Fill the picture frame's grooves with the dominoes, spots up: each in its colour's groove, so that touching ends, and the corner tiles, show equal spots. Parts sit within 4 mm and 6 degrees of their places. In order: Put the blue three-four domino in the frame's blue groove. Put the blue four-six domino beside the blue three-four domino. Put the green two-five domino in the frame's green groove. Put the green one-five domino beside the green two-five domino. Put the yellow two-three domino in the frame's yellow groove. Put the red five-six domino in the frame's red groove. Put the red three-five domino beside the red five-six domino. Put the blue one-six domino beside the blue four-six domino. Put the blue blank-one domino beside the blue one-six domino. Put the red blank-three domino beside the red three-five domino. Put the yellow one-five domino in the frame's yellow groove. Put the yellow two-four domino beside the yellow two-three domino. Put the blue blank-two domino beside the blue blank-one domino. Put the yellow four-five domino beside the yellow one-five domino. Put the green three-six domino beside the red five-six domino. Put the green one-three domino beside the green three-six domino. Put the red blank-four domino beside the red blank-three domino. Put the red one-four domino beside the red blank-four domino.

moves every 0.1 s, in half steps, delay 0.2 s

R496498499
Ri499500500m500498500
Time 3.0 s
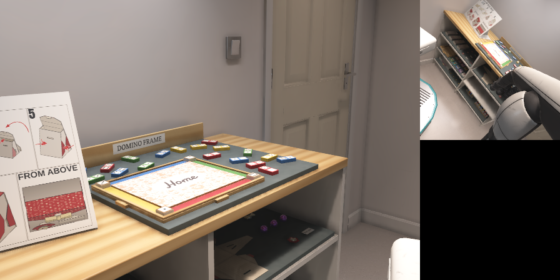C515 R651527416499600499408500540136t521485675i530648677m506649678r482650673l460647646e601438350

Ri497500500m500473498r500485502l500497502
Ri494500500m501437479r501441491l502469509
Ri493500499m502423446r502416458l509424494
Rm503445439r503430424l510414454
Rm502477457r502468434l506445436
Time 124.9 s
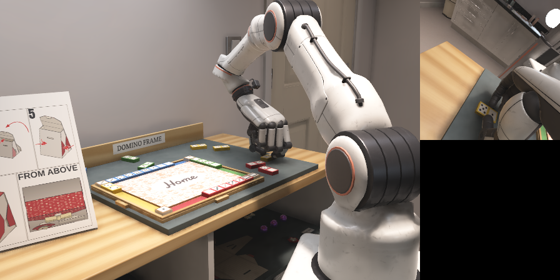C515 R540591542500600500572500431008t524544655i525586657m509561606r486557594l469555585e540498466

R501486496m500500495r500500496l501501496
R498474493t500507498i501494498m500500495r500500496l501501496
R488460481501492503500m500500495r500500496
R474454467501484503500m500500496r500501496l500501497
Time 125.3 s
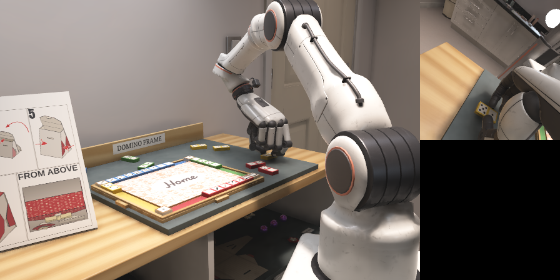C515 R540590542500600500572499430008t525544654i525585656m509561600r486557589l470557580e541498466

R457458444502474501500m500500496r500501496l500501497
R443472423502466501500m500500496r500501496l500501497
R432484408502458501500m500500496r499501496l500501497
R425492402499454502500
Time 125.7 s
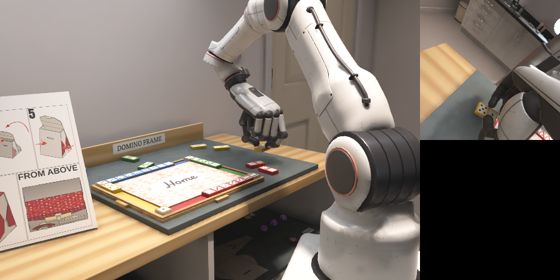C515 R533581533499600501582502443008t524544655i525585657m509561594r486558584l470558576e539488457

R422496401499454502500m500502498r499502498l500501498
R422498401499454502500
R422498399499452504500
R422498399499452504500i501493497m500501499r500502499l500500499
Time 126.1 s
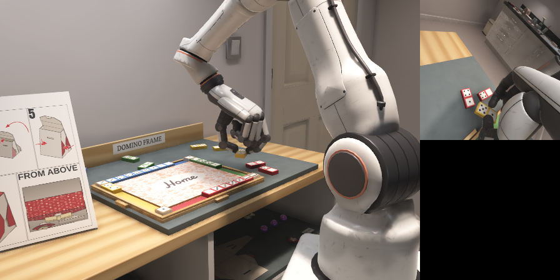C515 R517580512497600502596503474008t524544655i525585657m509562590r486559581l469559573e537475437

R424496401499454504500
R423498403498454506500
R423498403496454505500
R423498403496452505500
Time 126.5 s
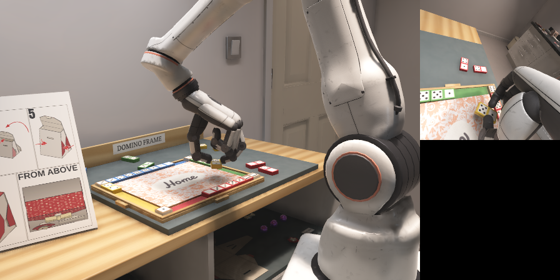C515 R499580490495600500599505510009t524544655i525585657m509564589r486561580l469559572e538469420

R421498402498452506500
R424498406496454505500
R427500409497456503500
R433504417496460505500
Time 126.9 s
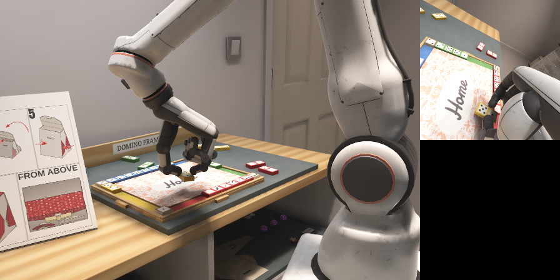C515 R482580468493600497589507545009t524544655i525585657m509564589r486561580l469559572e541466409

R445514435496468505500
R461520456497476503500
R480520478497488503500
R492514493497496503500
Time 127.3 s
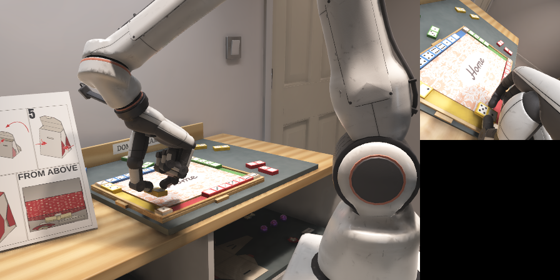C515 R469583451494600494573509568009t524544655i525585657m509564589r486561580l469559572e540466405

R500508500
hold
hold
hold
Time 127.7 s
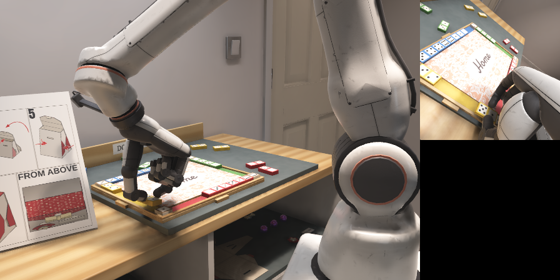C515 R467586449493599493570510571009t524544655i525585657m509564589r486561580l469559572e539466404

hold
hold
R501498503
R503500503
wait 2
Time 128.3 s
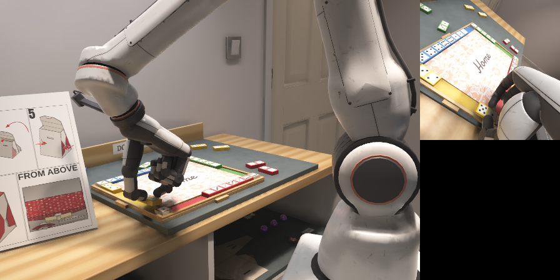C515 R467585450492599493570511571009t524544655i525585657m509564589r486561580l469559572e539466404

hold
R504502501503502503500
R506506502507504505500
R504508501
R502508501
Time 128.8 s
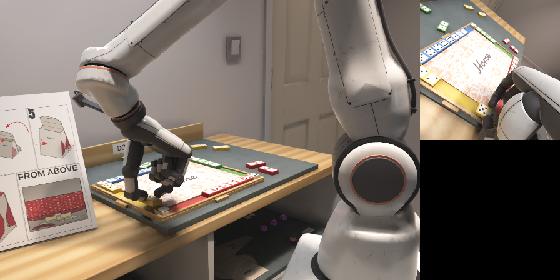C515 R467586450492599493570511570009t524544655i525585657m509564589r486561580l469559572e539466404

R502506501
R504504501
R506504502
hold
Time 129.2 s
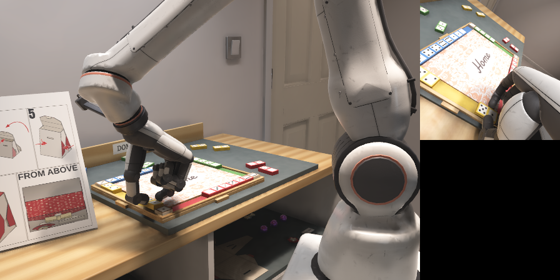C515 R467588450490599496571510570009t524544655i525585657m509564589r486561580l469559572e539466404

R503502499503500497500
R501502496509500493500
R500502496510500491500
R499502497510500491500
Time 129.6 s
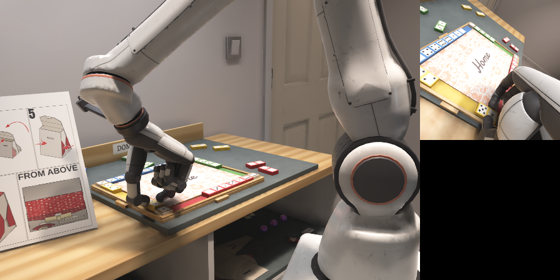C515 R468589450491600497571509570009t525544655i525585657m509564589r486561580l469559572e538466404

hold
R501500498
hold
hold
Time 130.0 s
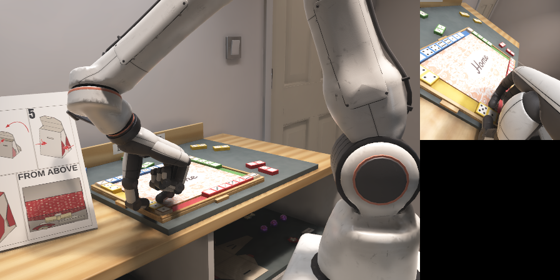C515 R468589450497600503571500570009t525544655i525585657m509564589r486561580l469559572e534468404

Rt501505498i501495498
Rt500502499i500498499
R504488501t500499500i500501500
R505474504t500498500i500502500
R509462521502496501500t500497500i500503500
R514460542503490503500t500495500i499507500m500499505r500499502l500499502
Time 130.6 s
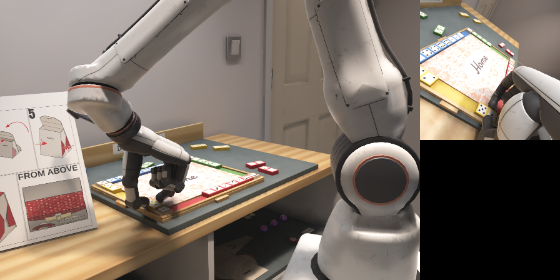C515 R468588450497600503571500570009t525544655i525585657m509564589r486561580l469559572e534467404

R526472569503484503500i499507500m500498510r500497508l501497508
R535486594504478506500t500499500m500497511r500498506l501498505
R541496613508474507500m500500509r500496506l502497505
R545496621510470508500m500500506r500497505l501498504
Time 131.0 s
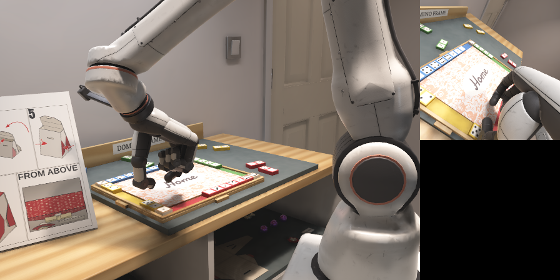C515 R472581462495600504564500577017t525539655i524592657m509562597r486559585l469557577e542465404

R545498626509470510500m500501504l501498504
R545498626507470509500r500500503
R544498623507470509500i500500499r500501502l501500502
R544498623509472510500r500501502
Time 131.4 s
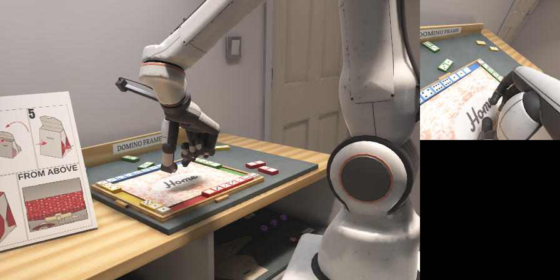C515 R480581488487599505545502589017t525540655i524594657m509562604r486556591l470554582e551464404

R544500623509474510500m500500501r500501502l500501502
R544500619509474510500
R538498606507476509500
R533498589505480508500
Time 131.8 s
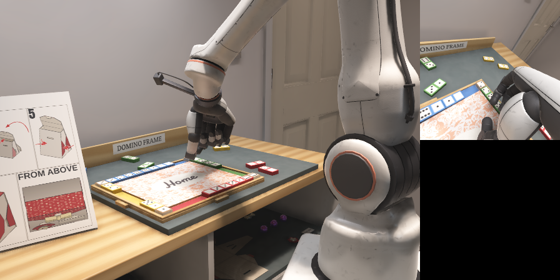C515 R489581515479598503524502597017t525540655i524594656m509562605r486557593l470555584e552464408

R526496574506484507500
R523496564504488506500
R522496557504490506500
R521498553505490504500
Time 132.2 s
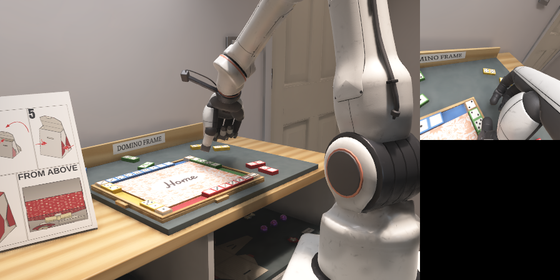C515 R494581533473596501509501600017t525540655i524594656m509562606r486557593l470555584e551466418

R520498550503490503500
R518498549502490505500
R519500552502488505500
R521500559500486504500
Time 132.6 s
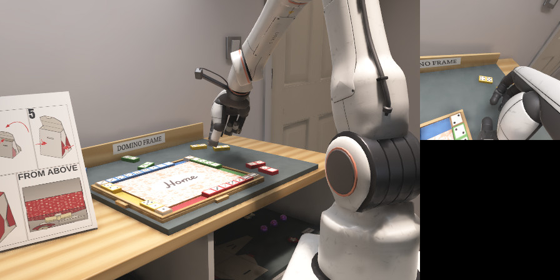C515 R498581545470596499500501600017t525540655i524594656m509562606r486557593l470555584e551468426

R524502568500484506500
R528510581502482507500
R528520585502480507500
R522530572502484507500
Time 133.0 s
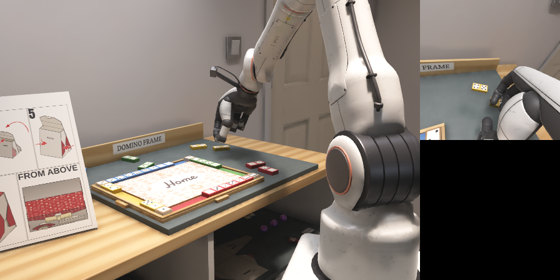C515 R503582559467594495488501599017t525540655i524594656m509562606r486557593l470555584e551473438

R516530549502490507500
R508526524
R502516507501500503500
hold
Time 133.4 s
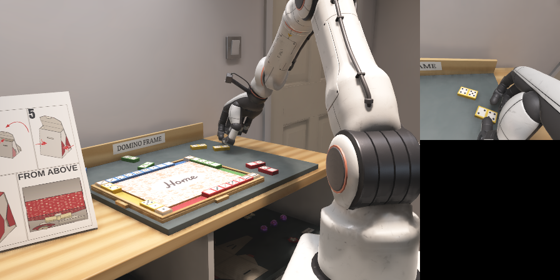C515 R507588573464593491477501597017t525540655i524594656m509562606r486557593l470555584e553483454

hold
hold
hold
hold
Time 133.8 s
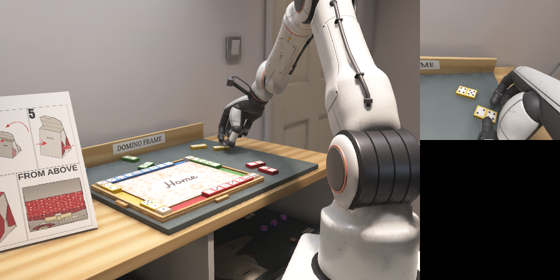C515 R507590573463593491477500597017t525540655i524594656m509562606r486557593l470555584e554485456

hold
R500498496
hold
R500498496
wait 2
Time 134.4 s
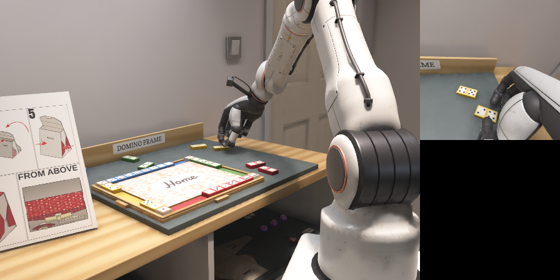C515 R507590573463593491477500597017t525540655i524594656m509562606r486557593l470555584e554484456

R498506499500498500500t500502499i500499500
R498514499t500505499i501495500
R499512497
R501502498500500500500i500495500
R501498498i500495500
